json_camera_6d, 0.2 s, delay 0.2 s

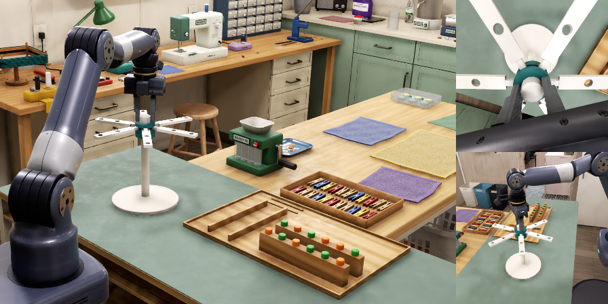R -238 -100 1980, -4 94 35, 100 6 -5, 31. Base. Camera 869, 4 -94 -35
{"arm": {"position": [-0.238, -0.100, 1.980], "rotation": [0.063, -0.343, 0.937, 0.997, 0.056, -0.046], "gripper": 0.031}, "base": [0.000, 0.000, 0.000]}

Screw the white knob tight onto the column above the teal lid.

{"arm": {"position": [-0.237, -0.099, 1.979], "rotation": [0.118, -0.336, 0.935, 0.992, 0.075, -0.099], "gripper": 0.001}, "base": [0.000, 0.000, 0.000]}
